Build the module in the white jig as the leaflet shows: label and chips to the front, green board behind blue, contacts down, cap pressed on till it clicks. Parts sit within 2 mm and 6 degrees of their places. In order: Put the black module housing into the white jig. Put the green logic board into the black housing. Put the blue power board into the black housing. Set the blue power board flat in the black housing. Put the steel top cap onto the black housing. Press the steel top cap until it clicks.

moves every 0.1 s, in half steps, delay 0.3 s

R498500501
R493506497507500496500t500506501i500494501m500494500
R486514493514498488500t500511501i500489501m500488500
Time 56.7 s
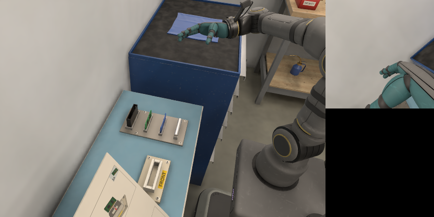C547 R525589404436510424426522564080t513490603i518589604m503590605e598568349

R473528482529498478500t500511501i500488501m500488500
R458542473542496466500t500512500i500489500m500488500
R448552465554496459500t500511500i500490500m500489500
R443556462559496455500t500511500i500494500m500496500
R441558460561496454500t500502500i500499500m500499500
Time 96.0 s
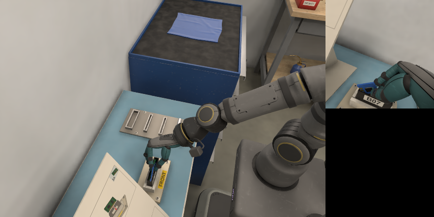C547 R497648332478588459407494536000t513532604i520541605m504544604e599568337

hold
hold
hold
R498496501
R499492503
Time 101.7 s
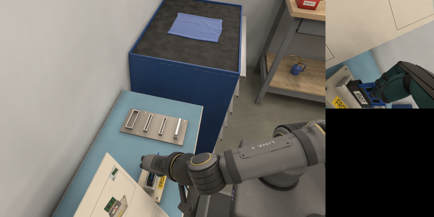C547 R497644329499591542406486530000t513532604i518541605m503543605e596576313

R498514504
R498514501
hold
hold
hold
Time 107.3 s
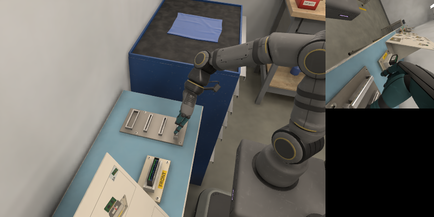C547 R518653379467594508475500403060t513489603i513588604m505537566e589569357

R501516502
R500522500
R502526499
R502526499
R503520501
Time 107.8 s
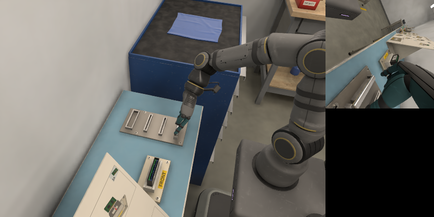C547 R518655379467594508476500403060t513489603i513587604m505536563e589569358

R501514502498500501500
hold
R498502501
hold
hold
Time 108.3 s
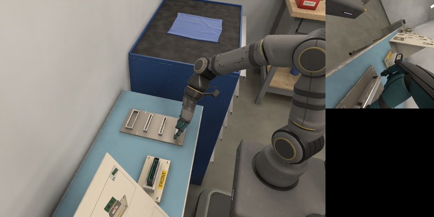C547 R519659379467594508476500403060t513489603i513587604m505536563e587570360

Rt500505501i500494501
Rt500511501i500489501
Rt500512501i500489500
Rt500503501i500498500
Rt500506502i500498501m501500498
Rt500508502i500495502m501500497
hold
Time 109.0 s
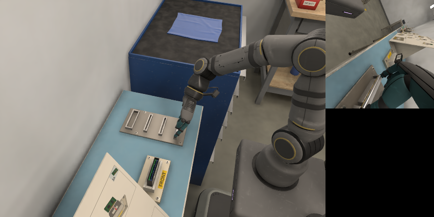C547 R519659379467594508476499403050t513495604i513580606m505536563e587570360

Rt500508501i500492502m500500497
Rm500500497
hold
Rm500500497
hold
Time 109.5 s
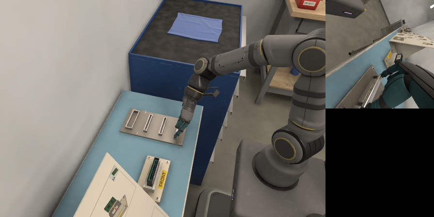C547 R519659379467594508476499403049t512497605i513582606m506536560e587570360

R498498501
R498494501m500500498
R498476501
R500452500
R496432491m500501498
R487424470
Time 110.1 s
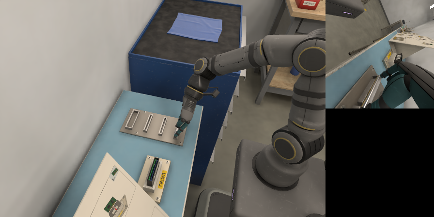C547 R519659379467594508476499403050t512496605i512581606m506536556e587570360

R472438441500500500500
R457462408
R447484386
R444496374
R442498372
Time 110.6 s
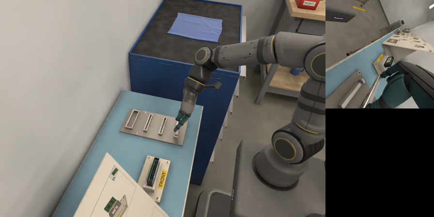C547 R517647375467594508475500403050t512496605i512581606m506537553e591568353

R442500372
R444500378
R449504389498502501500
R462510415
R476518451
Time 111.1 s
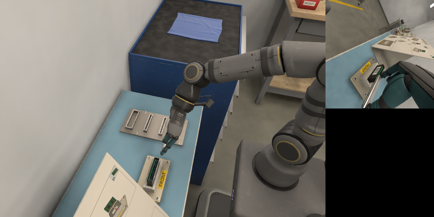C547 R506645349467594508475500403050t512496605i513581606m506537553e592568347

R489520481
hold
hold
hold
hold
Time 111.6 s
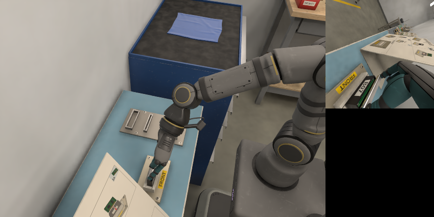C547 R498647333467594508474499403050t512496605i513581606m506537553e588568349

R500500500
R500502500
R500506500
R498510501
R499510503
hold
R499502503
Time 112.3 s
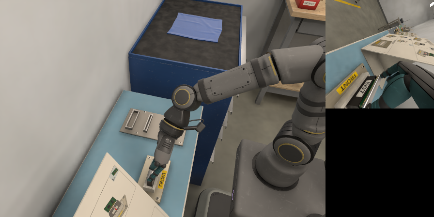C547 R498648332467594508475499403050t512496605i513581606m506537553e587569349

hold
hold
Rt500504501i500496501
Rt499500500i500501500
Rt500499500
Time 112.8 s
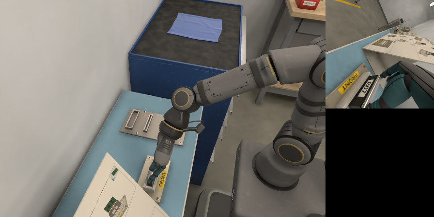C547 R498650333467594508475499403050t512496605i512581606m506537553e587569350

Rt500499500i500502500
Rt500498500i500502500
Rt500498499i500502499
Rt500497499
Ri500503499m500499504
Ri500505499
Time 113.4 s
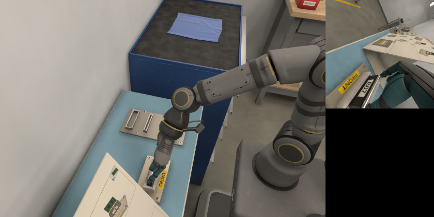C547 R498650333467594508475499403054t512494604i512583606m506537553e587569350

hold
Rt500498500i500504499m500500503
Rt501499500i501503499m500500504
Rt501499500m500500504
Ri500501500m500500503
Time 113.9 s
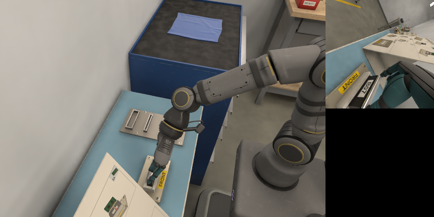C547 R498650333467594508475499403057t512491604i512586605m506536556e587569350

Rm500500502
hold
hold
R501494502i500501500m500500501
R499488503
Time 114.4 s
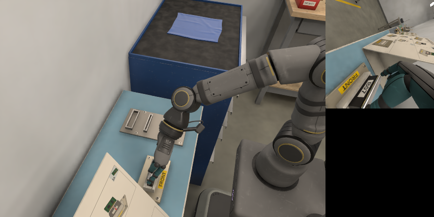C547 R498650333467594508475499403059t513490603i513588604m506536561e587569350

R501480504502500499500
R502480511505502494500
R505480521513504487500
R508484533519506478500
R508486543524506472500
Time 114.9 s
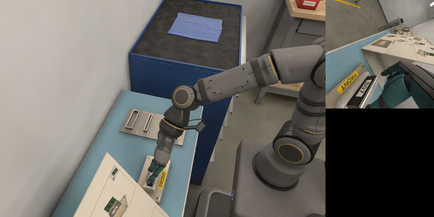C547 R498648333467594508475500403060t513490603i513588604m506536562e587569349

R509490545526508470500
R506494542524508474500
R505500533519506482500
R503508519
R503512508504500495500
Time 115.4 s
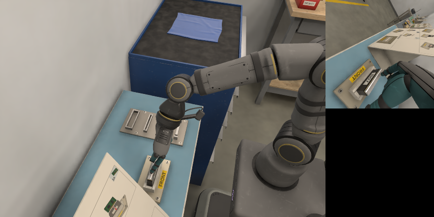C547 R500645340483596523472518406060t513490603i513588604m506536562e586569349

R501512502
R501514502
R499514503
R498514501i502501500
R498512501
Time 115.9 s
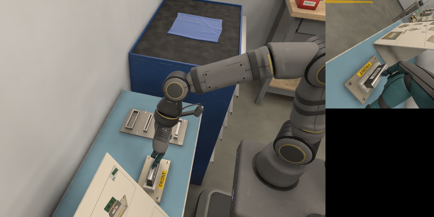C547 R501645344490595529472525408060t513490603i512588604m506536562e584569351

Ri503500500
hold
hold
R500502500i504500501
R500490500
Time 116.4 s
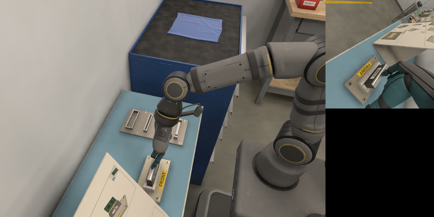C547 R501646344489595528472524407060t513490603i511589603m506536562e584569351

R504468502501500502500
R511444502497500507500
R529426507490498517500i499499500
R543420510482496527500i498500500e576490434
R551422514478496532500i498500500
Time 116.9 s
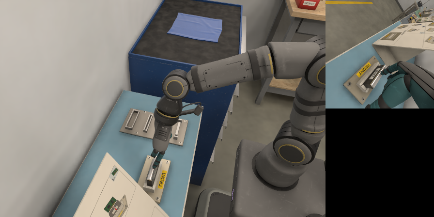C547 R501643344489595528471524407060t513490603i515590604m506536562e585569350

R548428513476496533500
R538444510482498527500
R527460508486498519500
R513478505
hold
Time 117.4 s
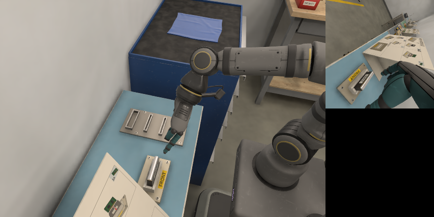C547 R510627345470594515471506405060t513490603i513589604m506536562e599568338

hold
hold
hold
hold
hold
R501502502
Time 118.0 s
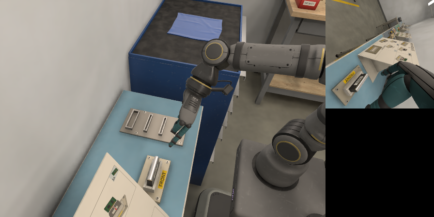C547 R512623346464593511471500404060t513490603i513589604m506536562e604569334

hold
hold
hold
hold
hold
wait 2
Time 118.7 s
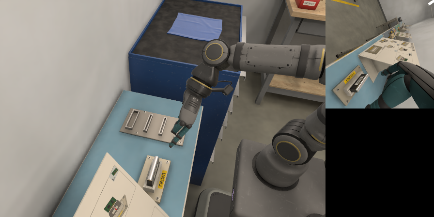C547 R512623346464593511471500404060t513490603i513589604m506536562e604569334

hold
hold
hold
hold
hold
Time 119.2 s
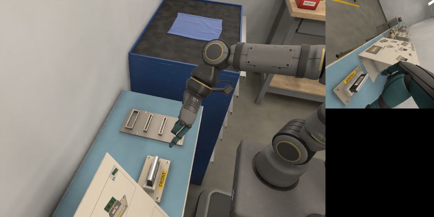C547 R512623346464593511471500404060t513490603i513589604m506536562e604569334

done
